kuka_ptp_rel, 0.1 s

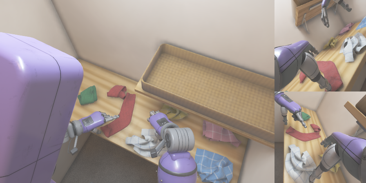R joints 23 20 -6 128 44 -97 -21, 380 -131 963, 0 0 -100, 65 76 0, 96, tips 15 -12 123, 21 106 124, 4 107 125, -13 107 122. L joints 2 47 -36 127 -10 -27 41, 344 88 878, 39 -24 -89, -75 47 -46, 72, tips 15 12 123, 15 -105 124, 6 -44 74, -10 -40 66. Torso joints 505. Base. Camera 132 -212 1748, 42 26 -87, 44 -90 -5

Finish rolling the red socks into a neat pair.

L: PTP_REL {A1 0.06, A2 -0.94, A3 0.49, A4 -0.36, A5 -0.78, A6 -0.70, A7 -0.14}
L: GRIP(71.6)
